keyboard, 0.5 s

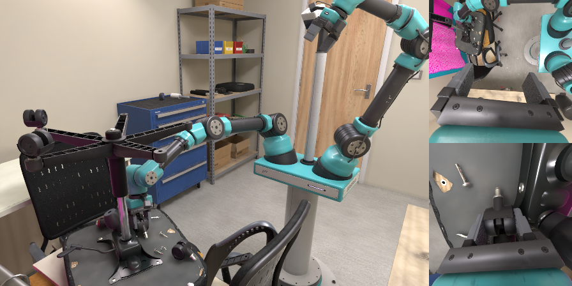R -291 644 918, 7 96 -25, -71 -13 -69, 49. L 369 -23 1047, -50 86 12, 75 36 56, 94. Camera 1415, 0 32 95, 100 0 0

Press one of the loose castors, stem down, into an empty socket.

R> d2 r38 w6 q1 j1 x10
